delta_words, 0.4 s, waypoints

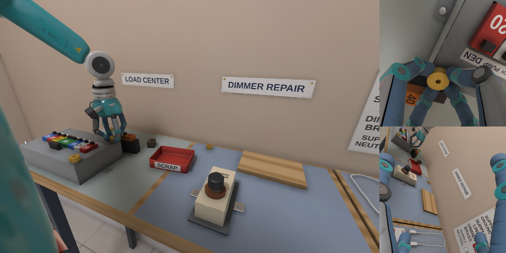R 400 -15 -51, -64 7 76, 76 -5 65, 126, tips 0 -73 123, 72 0 123, 0 72 123, -72 0 123. L -244 226 471, -1 100 0, -68 -1 -74, 15, tips 0 13 122, 22 0 123, 0 -15 121, -9 0 120. Base. Head 48 22. Camera 1152, 0 37 93, 100 0 0

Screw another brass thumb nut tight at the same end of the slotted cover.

R right 2 near 1 tipaway 0 L right 4 near 4 cw 1 open 7t500505501i505500500m500496500r496500500 B500500500
